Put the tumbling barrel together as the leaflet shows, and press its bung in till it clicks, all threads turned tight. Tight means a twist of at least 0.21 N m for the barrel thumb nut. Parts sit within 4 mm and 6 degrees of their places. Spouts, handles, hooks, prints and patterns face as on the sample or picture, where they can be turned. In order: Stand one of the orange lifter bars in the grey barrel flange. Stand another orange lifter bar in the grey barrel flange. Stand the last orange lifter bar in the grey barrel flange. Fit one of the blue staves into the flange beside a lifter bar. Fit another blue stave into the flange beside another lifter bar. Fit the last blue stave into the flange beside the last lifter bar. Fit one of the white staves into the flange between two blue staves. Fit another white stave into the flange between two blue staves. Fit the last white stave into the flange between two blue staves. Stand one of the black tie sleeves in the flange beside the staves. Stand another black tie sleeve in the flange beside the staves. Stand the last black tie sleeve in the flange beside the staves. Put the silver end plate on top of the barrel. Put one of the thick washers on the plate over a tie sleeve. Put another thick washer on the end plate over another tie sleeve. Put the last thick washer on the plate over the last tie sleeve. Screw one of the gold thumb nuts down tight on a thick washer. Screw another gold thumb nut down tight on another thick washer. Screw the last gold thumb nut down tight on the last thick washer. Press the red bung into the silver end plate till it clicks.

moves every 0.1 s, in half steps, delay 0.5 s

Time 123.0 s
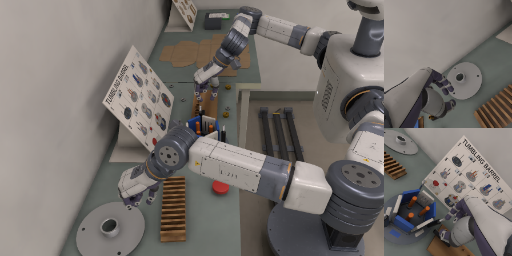C539 R505649479502600503400502493014t515527624i515567626m506544574r490540566l478539559e553610558 L462647364500600500599500490017t515469624i524438625m506437625r490460566l479461560e562605330

R500570500
R500548500
R500526500
hold
hold
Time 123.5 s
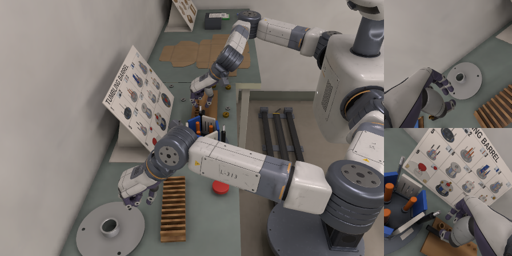C539 R501666487501600509400500509014t515527624i515567626m506544574r490540566l478539559e554615560 L462647364500600499599500490017t515469624i524438625m506437625r490460566l479461560e562605330

hold
R498514499
R498528499
R498538499
R500534500
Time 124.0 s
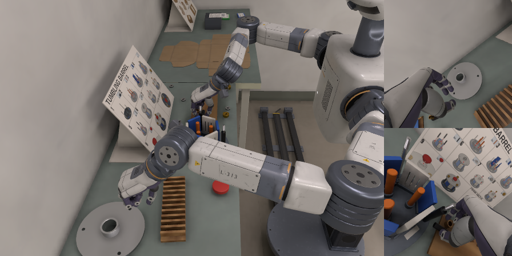C539 R501675487501600509400500509014t515527624i515567626m506544574r490540566l478539559e553621560 L462647364500600500599500490017t515469624i524438625m506437625r490460566l479461560e562605330

R500530500
R500526500
R500516500
hold
hold
Rt500504500i501494500
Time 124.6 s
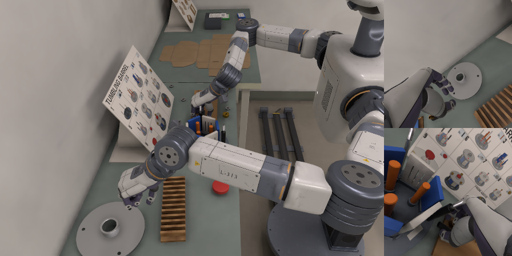C539 R501682487501600509400500509014t515527624i515567626m506544574r490540566l478539559e553625559 L462647364500600499599500490017t515469624i524438625m506437625r490460566l479461560e562605330

hold
Rt500504500i501494500
Rt500504500i500494500
Ri500494500
Rt500504500i501494500
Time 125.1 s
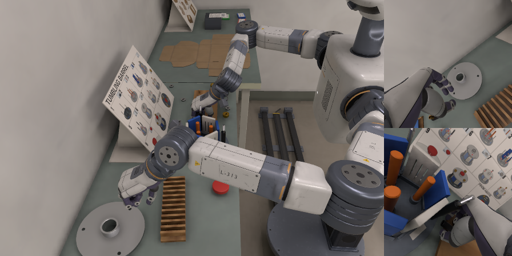C539 R501685487501600509400500509014t515527624i515567626m506544574r490540566l478539559e553626559 L462647364500600500599500490017t515469624i524438625m506437625r490460566l479461560e562605330

Rt500504499i501494498m500500499
Rt501510497i502490496m500500497r500500497l501500498
Rt501515495i502486494
Rm500500497l501500497
Rt501516495i502485495m500500497r500500497
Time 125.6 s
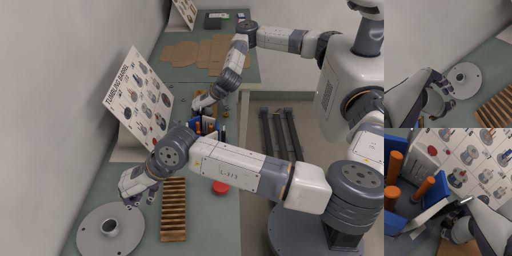C539 R501684487501600509400500509005t515531625i516559627m506544574r490540566l478539559e553626559 L462647364500600500599500490017t515469624i524438625m506437625r490460566l479461560e562605330

Rm500500497l500500498
Rm500500497r500500497l500500498
hold
R499488504497500500500t502515495m500500497r500500497l500501498
R501466511494500500500
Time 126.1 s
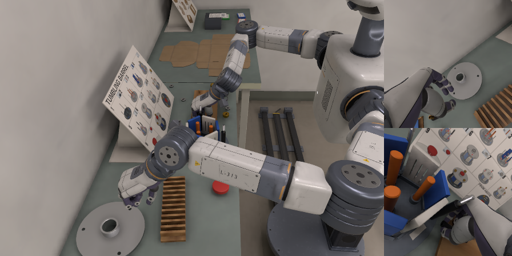C539 R501685487501600509400500509003t515532624i516557626m506544571r490540563l479540556e553626559 L462647364500600500599500490017t515469624i524438625m506437625r490460566l479461560e562605330

R499450523483500501500m500500497r500501497l500501498
R500450534472500502500
R499458544462500504500t502514496m500500497l500501498
R499468544459500505500r499501499
R498476543458500503500
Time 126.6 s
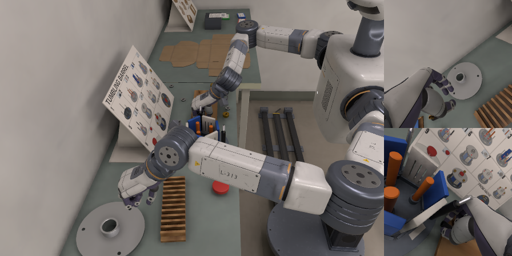C539 R501683487501600508400500509003t515532624i516557626m506544567r491540559l479540554e553626559 L462647364500600500599500490017t515469624i524438625m506437625r490460566l479461560e562605330

R499480541459500505500
R499482541459500505500t502515495m500501499r500501499
R499482541459500505500
R496484541459500502500
R496482541458500503500
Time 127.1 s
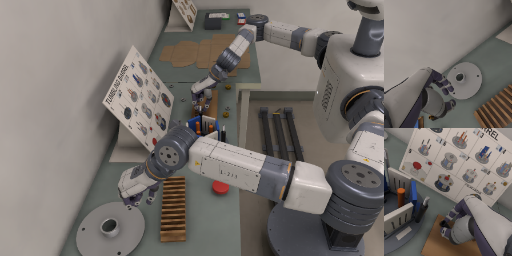C539 R501673495498598481400500509004t515532624i516557626m506544563r490541557l478542551e566625573 L462647364500600500599500490017t515469624i524438625m506437625r490460566l479461560e562605330

R498482540459500505500
R499484538459500505500
R498484540459500505500
R498484540459500505500
R498484540459500505500
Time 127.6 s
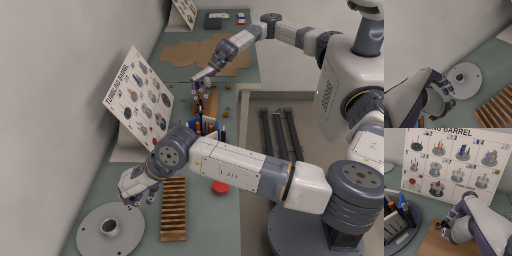C539 R500667505495584445400500509004t515532624i516557626m506545563r490542556l478542551e587628587 L462647364500600500599500490017t515469624i524438625m506437625r490460566l479461560e562605330

R499486538461500503500
R497484537459500502500t500514496r500501500
R497484537458500503500
R497484534459500505500
R498486530465500504500e519558493
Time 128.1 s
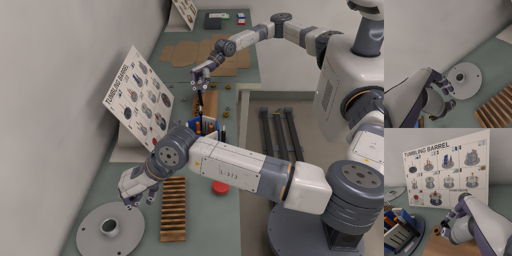C539 R499663513493563422400500509004t516532624i516557626m506545563r490542556l478542551e597630591 L462647364500600500599500490017t515469624i524438625m506437625r490460566l479461560e562605330

R498488527468500504500e519580484
R498494527466500503500t503515495e516598475
R498500530466500503500e514598468
R500510521476500503500e510576469
R501518511e505548478
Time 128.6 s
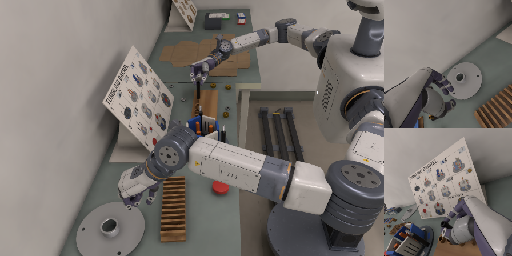C539 R498658522491531405400500510004t514532624i516557626m506545563r490543556l478542551e605640591 L462647364500600500599500490017t515469624i524438625m506437625r490460566l479461560e562605330

R502522501e502530486
R498522499e500526487
R498514499
hold
hold
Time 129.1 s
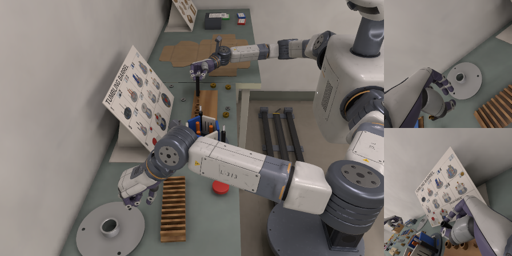C539 R498658527490510401400500510004t515533624i516557626m506545563r490543556l478542551e608657586 L462647364500600500599500490017t515469624i524438625m506437625r490460566l479461560e562605330

hold
R500500500507500495500
R500502503512500492500e497480510
hold
R500502503504500498500
hold
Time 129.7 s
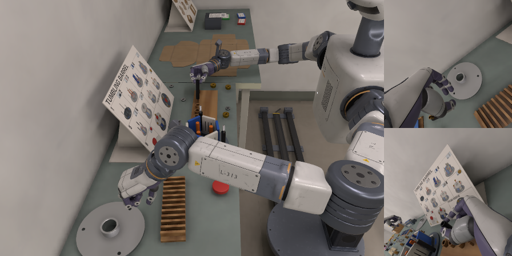C539 R498661527490509401400500510004t515533624i516557626m506545563r490543556l478542551e608663583 L462647364500600500599500490017t515469624i524438625m506437625r490460566l479461560e562605330

hold
hold
R500498500503500500500
Re498502499
R500498500503500500500
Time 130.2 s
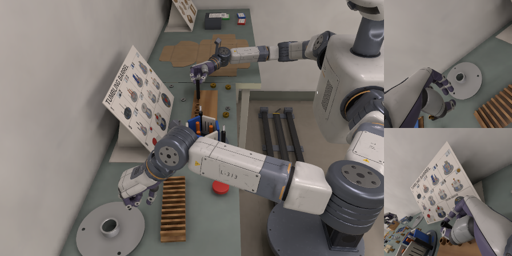C539 R498662528491515402401503510004t515533624i516557626m506545563r490543556l478542551e608660584 L462647364500600499599500490017t515469624i524438625m506437625r490460566l479461560e562605330

hold
hold
R498508499
R498516499e501518490
R500522500e500524487
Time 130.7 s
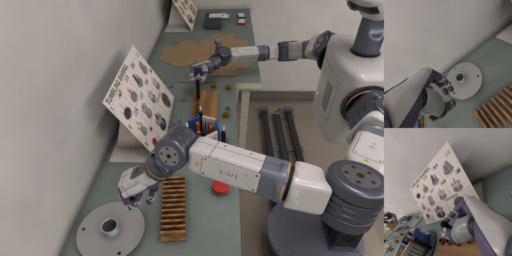C539 R498662528491517402401502510004t515533624i516557626m506545563r490543556l478542551e608660584 L462647364500600500599500490017t515469624i524438625m506437625r490460566l479461560e562605330

R500522500e502526486
R500520500e500522487
R501518498e500520487
R500510500e501514493
Re500506497
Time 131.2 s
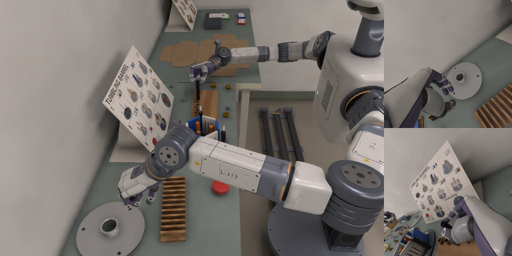C539 R498664528491517402401502510004t515533624i516557626m506545563r490543556l478542551e608663583 L462647364500600500599500490017t515469624i524438625m506437625r490460566l479461560e562605330

hold
hold
hold
Rt501507498i501492497
Rt500501500i500499500
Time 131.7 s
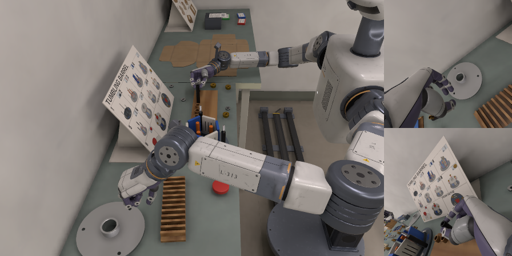C539 R498668528491517402401502510004t515533624i516557626m506545563r490543556l478542551e608667581 L462647364500600500599500490017t515469624i524438625m506437625r490460566l479461560e562605330

Rt500498500i500502500
Rt500496500i499504500
Rt500495500i499508499m500500502r500499502l500499501
Rm500498506r500500504l501497503
Rt501500500i500504499m500499505r500497505l501498505
Rt501502500m500499507r500498506
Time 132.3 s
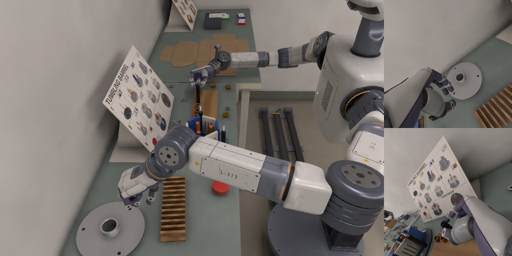C539 R498668528491517402401502510006t514531624i516559626m506545563r490543556l478542551e608667581 L462647364500600500599500490017t515469624i524438625m506437625r490460566l479461560e562605330

R500490500t500501500i500501500m500501504l500500502
R500472500m500501504r500500504l500500502
R500460500508500499500t500496500i500503500m500500502
R500462497521500497500i500502500m500500502r500500502l500500502
R500468497531500497500l500500502
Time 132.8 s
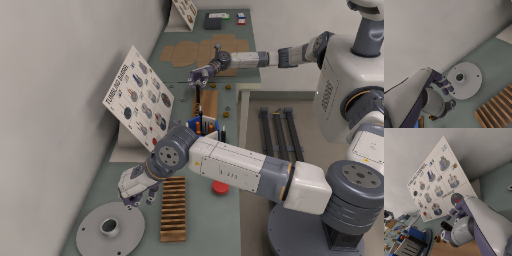C539 R498668528491517402401502510013t515527624i515566625m507544568r490541560l479539555e608667581 L462647364500600500599500490017t515469624i524438625m506437625r490460566l479461560e562605330

R500476497538500498500t500499500m500500502
R500484497541500498500
R500486497542500497500
R501488496541500495500
R501490496541500495500
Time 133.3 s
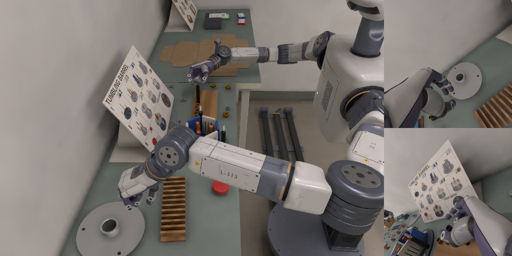C539 R498662528491523403401503510016t515526624i515568625m507544572r490541565l479539558e607661584 L462647364500600499599500490017t515469624i524438625m506437625r490460566l479461560e562605330

R500492494541500495500
R500492494539498497500
R500492494541498498500
R500492494542500497500
R498492493542500497500
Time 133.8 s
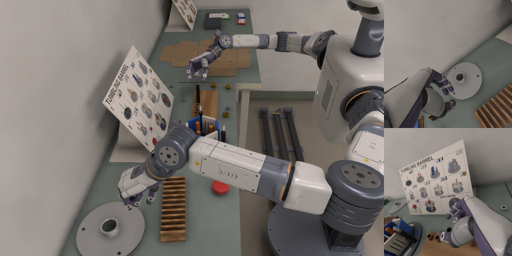C539 R498659527492554416401501510017t515524624i515569625m507544574r490540566l478539559e604648589 L462647364500600499599500490017t515469624i524438625m506437625r490460566l479461560e562605330

R499494492541500495500
R499496492539498497500
R499496492539500497500
R500498494541500495500
R499498492541500495500
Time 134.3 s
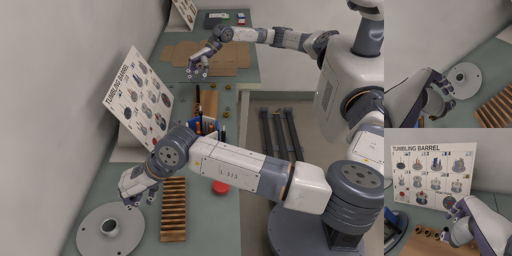C539 R498658527494582443401501511017t515524624i515569625m507544574r490540566l478539559e595643588 L462647364500600499599500490017t515469624i524438625m506437625r490460566l479461560e562605330

R500498494534498497500
hold
R500500500506500500500
hold
hold
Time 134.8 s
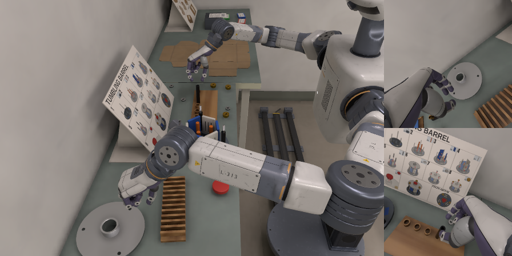C539 R498657526497595470401500511017t515524624i515569625m507544574r490540566l478539559e587641585 L462647364500600499599500490017t515469624i524438625m506437625r490460566l479461560e562605330

R501516498
R503530500
R503540500
R502536501t500505500i500496500
R500532500
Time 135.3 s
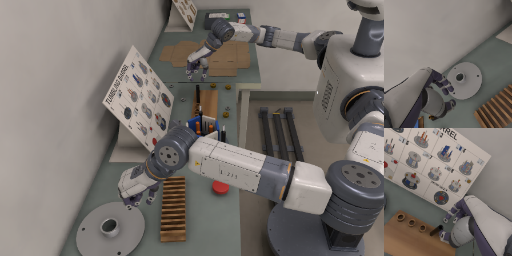C539 R498657526498599485401499510017t515524624i515569625m507544574r490540566l478539559e582639583 L462647364500600499599500490017t515469624i524438625m506437625r490460566l479461560e562605330

R500524500t500505500i500496500
R500514500t500505500i500495500
hold
Rt500504500i500495500
Rt500504500i500495500
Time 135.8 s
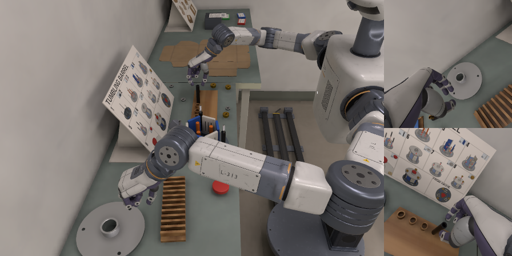C539 R498663526498599485401500510016t515525624i515568625m507544574r490540566l478539559e584641583 L462647364500600500599500490017t515469624i524438625m506437625r490460566l479461560e562605330

Rt500502500i501495500
Rt500503499i500497499
Rt501508497i501493497m500499498r500500498l501500499
Rt501512496i502490496m500500497r500500497l501500497
hold
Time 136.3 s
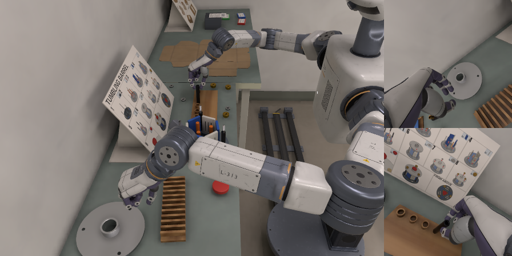C539 R498667526498599485401500510005t515532625i515561626m507544574r490540566l478539559e585642583 L462647364500600500599500490017t515469624i524438625m506437625r490460566l479461560e562605330

R500488500i502489497m500500497r500500497
R500468500m500500497r500500497l501501498
R500440494m500500497l501501498
R497416485500502500500m500500497r500500497l500501498
R494406466500506500500
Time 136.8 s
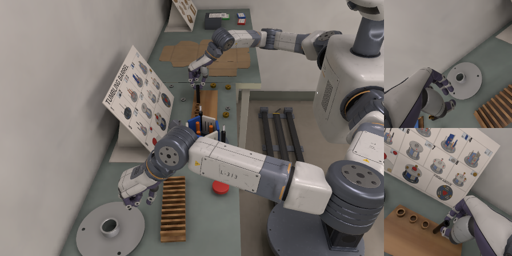C539 R498667526498599485401500510003t515534624i516560625m507544573r490540564l479539558e585642583 L462647364500600500599500490017t515469624i524438625m506437625r490460566l479461560e562605330

R490406441500510500500m500500497r499500497l500500498
R486422417501514498500
R482440401501518498500t502511497m500500497r500501498l500501498
R480458391501522498500
R479470385500522500500m500501497
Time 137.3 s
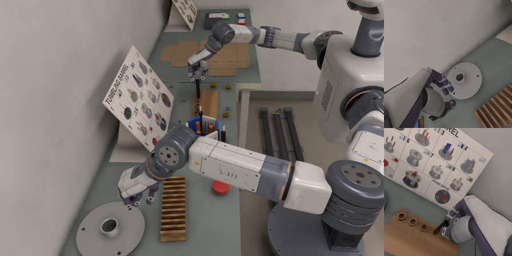C539 R498657525498599485401500511003t515534624i516559626m507544568r491540560l479540554e581639582 L462647364500600499599500490017t515469624i524438625m506437625r490460566l479461560e562605330

R479478383500522500500r499501499l500501499e423452411
R479482383500522500500e437426417 Le500500500
R479484383500522500500e448408416
R481486384499522502500r500502499e456410407
R481486384499522502500e462418397
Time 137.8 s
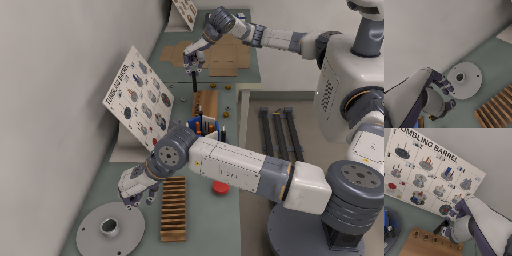C539 R494639505497599485403500523003t515534624i516559626m507544564r490541557l479541552e561632568 L462647364500600499599500490017t515469624i524438625m506437625r490460566l479461560e562605330

R481486384500522500500e471418389
R480486388500520500500e482418385
R482486395499518502500e491428387
R486494417499516502500e495460407
R490502441499512502500
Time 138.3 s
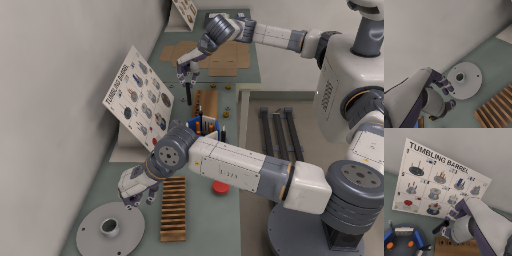C539 R489635474494599486410500543004t515534624i516559626m507545562r490543556l478542551e544610541 L462647364500600499599500490017t515469624i524438625m506437625r490460566l479461560e562605330

R493512468
R498516487
R500514497
hold
hold
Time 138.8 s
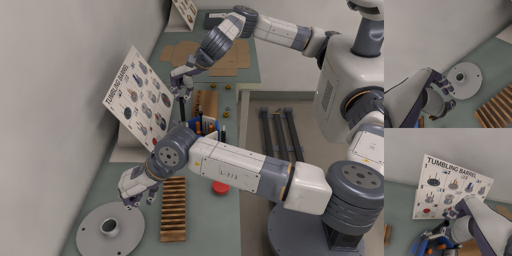C539 R485632449491599488418500557004t515534624i516559626m507545562r490543556l478542551e541597516 L462647364500600500599500490017t515469624i524438625m506437625r490460566l479461560e562605330

R502500501
hold
hold
R502500501503500503500
R502502501505500504500
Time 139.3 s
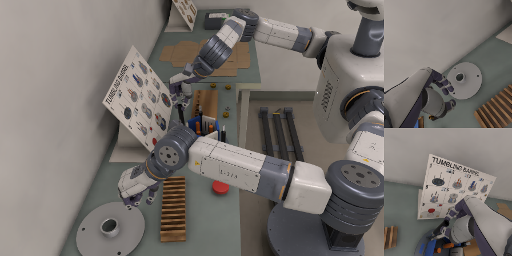C539 R484635446491599487419500558004t515534624i516559626m507545562r490543556l478542551e541598514 L462647364500600499599500490017t515469624i524438625m506437625r490460566l479461560e562605330

hold
hold
hold
R500498500500500503500
R500496500499500504500
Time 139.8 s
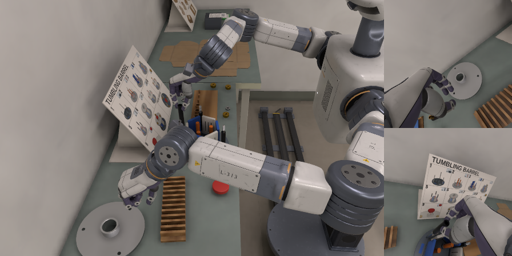C539 R484635446490599488419499558004t515534624i516559626m507545562r490543556l478542551e541598514 L462647364500600499599500490017t515469624i524438625m506437625r490460566l479461560e562605330

hold
hold
hold
R500512500
R503524500
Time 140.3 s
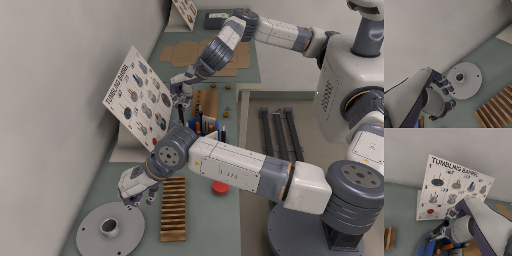C539 R484635446488599489419496558004t515534624i516559626m507545562r490543556l478542551e541598514 L462647364500600500599500490017t515469624i524438625m506437625r490460566l479461560e562605330

R502536501
R500540500
R500558500
R500572500
R500582500
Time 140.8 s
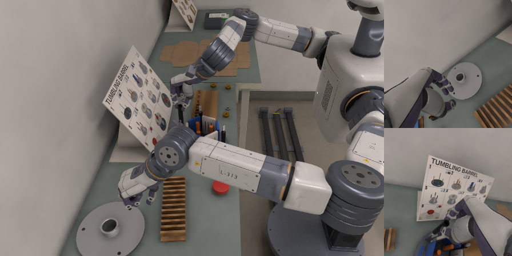C539 R484637446487599489419496558004t515534624i516559626m507545562r490543556l478542551e540599515 L462647364500600500599500490017t515469624i524438625m506437625r490460566l479461560e562605330

R500580500
R500574500
R500560500
R500544500
R500528500
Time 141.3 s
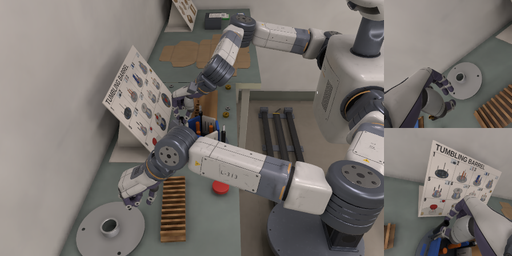C539 R484650447487599489419496558004t515534624i516559626m507545562r490543556l478542551e539604516 L462647364500600500599500490017t515469624i524438625m506437625r490460566l479461560e562605330

R500514500
hold
hold
R500500500t502508498i501492497
Rt500503499i500497499
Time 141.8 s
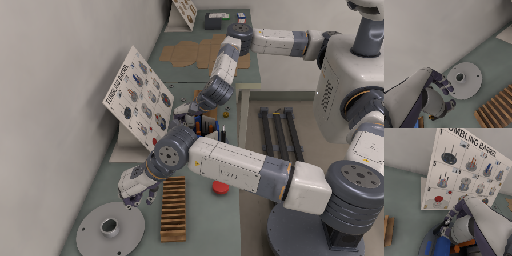C539 R484666447487599489419496558004t515534624i516559626m507545562r490543556l478542551e538613516 L462647364500600500599500490017t515469624i524438625m506437625r490460566l479461560e562605330

Rt500499500i500501500
Rt500497500i500503500
Rt500496500i500504500
hold
Rm500500502r500499502l500499501
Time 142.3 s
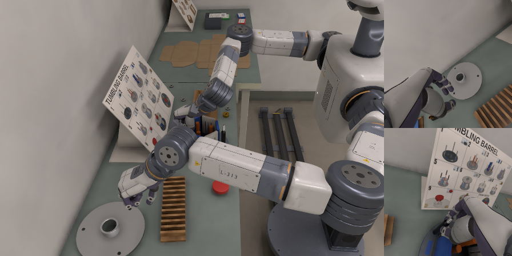C539 R484667447487599489419496558004t516534624i516559625m507545562r490543556l478542551e538613516 L462647364500600500599500490017t515469624i524438625m506437625r490460566l479461560e562605330

Rm500499507r500498504l500498504
R500496500t499498500i499502500m500498507r500497505l501497504 L500502500t500506500i500493500m500493500
R500480500m499500505r500498506l501499505 L495508503500502500500t500518500i500481500m500481500
R502460504m499501504r500499503 L488516505500504500500t500526500i500474500m500474500
R513444524500496500500t500499500r500500502l500500503 L482520509500506500500
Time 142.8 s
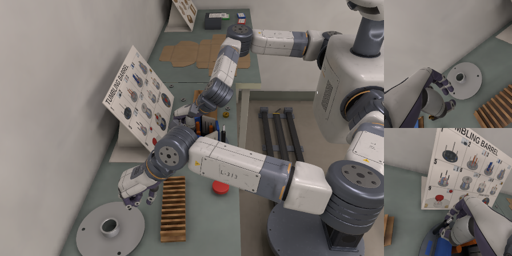C539 R484667447487599489419496558011t516529624i516564626m507545563r490543556l478542551e538613516 L462647364500600500599500490017t515469624i524438625m506437625r490460566l479461560e562605330

R525442550501494498500m500500502r500500502e512472560 L482522509500506500500
R538450582504490498500m500500502l500500502e520476593 L481522510500506500500
R546464600505486497500r500500502 L479524509500506500500
R551476609505484497500r500500502 L475524508500506500500
R553486611505484497500m500499501l501500501 L472526508500506500500
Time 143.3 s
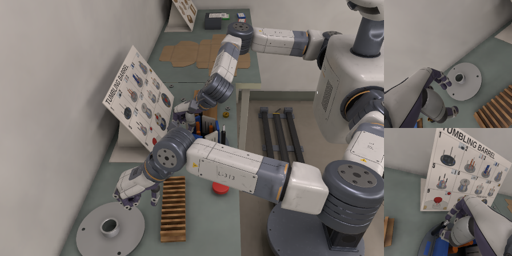C539 R484662447487599489419496558013t515528624i515566626m506544571r490540562l479540557e538611516 L460649365500600500599500488057t515488624i524417626m506417626r490460566l479461560e561605331

R553492611505484497500 L472528508
R553494611505484497500m500499501 L472530508500504500500
R553494611505484497500m500500501 L472526508
R553494611505484497500 L471526507499504502500
R553494611505484497500 L471526507
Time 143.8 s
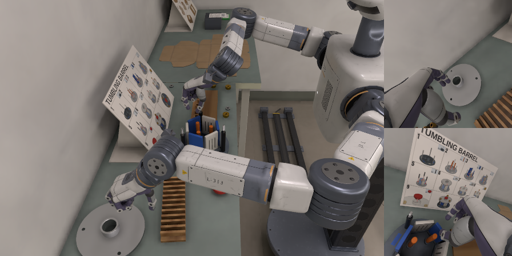C539 R495652469490599491413495549013t515527624i515566626m506544573r490540565l478540559e544605538 L455655367500600500599500483071t515496624i524411625m506411625r490460566l479461560e557607334

R553494611505484494500 L469526505500504500500
R553494611505484494500 L469524505e477510527
R550494611504484495500 L471524507502502501500e478508526
R552494612505484497500 L472524505
R553494611505486497500 L473522504
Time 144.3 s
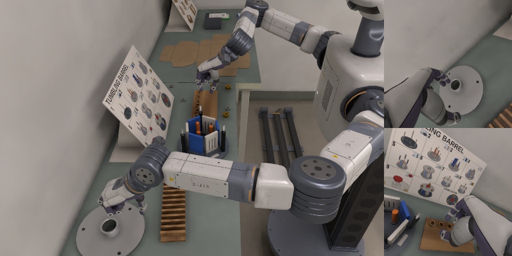C539 R508650496492600494407495536013t515527624i515566626m506543574r490540566l479540559e561606566 L448662368500600499598500480071t515496624i524411625m506410625r490460566l479461560e551610339

R554494609504486495500 L473520504500502500500
R550494605504486495500 L475520502
R544494593503486497500 L476518503
R536496578503488497500 L477516502
R524498552503492497500 L480516502
